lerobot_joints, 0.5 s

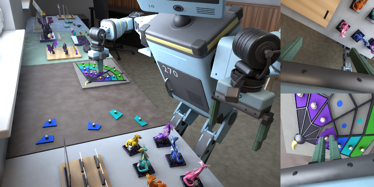R joints 117 120 -94 134 -93 84 -84, 235 -504 864, 0 2 -100, -99 -14 0, 11. L joints 34 111 12 118 116 -93 30, 368 429 1050, 0 0 -100, 0 -100 0, 110. Torso joints 369. Base. Camera 834 655 1388, -55 -70 -46, -80 60 3
{"right_j1.pos": 116.5, "right_j2.pos": 119.7, "right_j3.pos": -93.8, "right_j4.pos": 134.3, "right_j5.pos": -92.6, "right_j6.pos": 83.8, "right_j7.pos": -83.5, "right_grip.pos": 10, "left_j1.pos": 34.1, "left_j2.pos": 111.0, "left_j3.pos": 11.6, "left_j4.pos": 118.3, "left_j5.pos": 116.0, "left_j6.pos": -93.5, "left_j7.pos": 30.5, "left_grip.pos": 100, "t1.pos": 369.0, "forward.pos": 0.0, "left.pos": 0.0, "turn_left.pos": 0.0}

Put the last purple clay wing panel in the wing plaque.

{"right_j1.pos": 115.8, "right_j2.pos": 119.6, "right_j3.pos": -95.3, "right_j4.pos": 134.0, "right_j5.pos": -93.9, "right_j6.pos": 82.2, "right_j7.pos": -83.7, "right_grip.pos": 7, "left_j1.pos": 34.0, "left_j2.pos": 111.0, "left_j3.pos": 11.7, "left_j4.pos": 118.3, "left_j5.pos": 116.0, "left_j6.pos": -93.4, "left_j7.pos": 30.5, "left_grip.pos": 100, "t1.pos": 369.0, "forward.pos": -0.2, "left.pos": -0.2, "turn_left.pos": 0.0}
